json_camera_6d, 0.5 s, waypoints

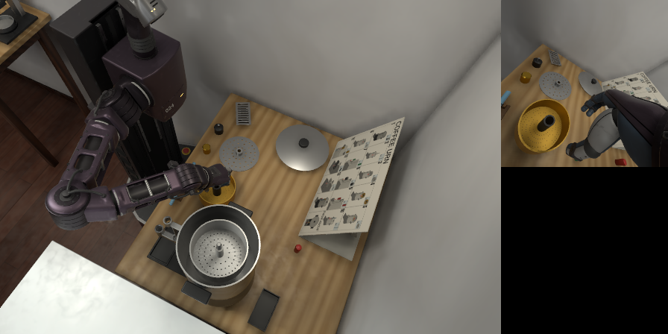R -106 47 1069, -5 47 88, 74 -58 35, 56, tips 13 5 104, 20 74 105, 5 73 105, -8 33 55, -18 33 50. Base. Camera 1152, 5 -47 -88
{"arm": {"position": [-0.106, 0.047, 1.069], "rotation": [-0.670, -0.671, 0.318, 0.741, -0.575, 0.347], "gripper": 0.056, "thumb": [0.013, 0.005, 0.104], "index": [0.020, 0.074, 0.105], "middle": [0.005, 0.073, 0.105], "ring": [-0.008, 0.033, 0.055], "little": [-0.018, 0.033, 0.050]}, "base": [0.000, 0.000, 0.000]}

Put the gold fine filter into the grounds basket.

{"arm": {"position": [-0.115, 0.048, 1.173], "rotation": [-0.763, -0.591, 0.262, 0.644, -0.661, 0.386], "gripper": 0.056, "thumb": [0.013, 0.005, 0.104], "index": [0.020, 0.074, 0.105], "middle": [0.005, 0.073, 0.105], "ring": [-0.008, 0.033, 0.055], "little": [-0.018, 0.033, 0.050]}, "base": [0.000, 0.000, 0.000]}
